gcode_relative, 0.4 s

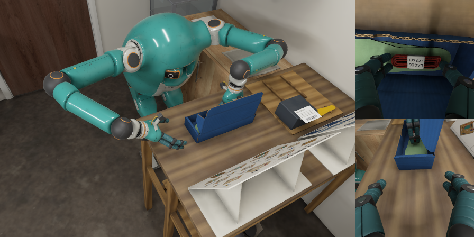R 466 -226 915, 6 84 -53, 100 -7 -1, 116, tips 0 -67 146, 12 66 147, -12 66 147. L 490 36 893, 7 -1 -100, 9 100 0, 94, tips 0 58 146, 12 -53 147, -12 -53 147. Base. Camera 992 -602 1716, -54 40 -74, 53 84 7

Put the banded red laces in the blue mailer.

T1 G91 G1 X0.0 Y0.0 Z0.0 A0.0 B0.0 C0.0 S115.5
T2 G91 G1 X0.3 Y-0.2 Z-6.0 A0.0 B0.0 C0.0 S79.8
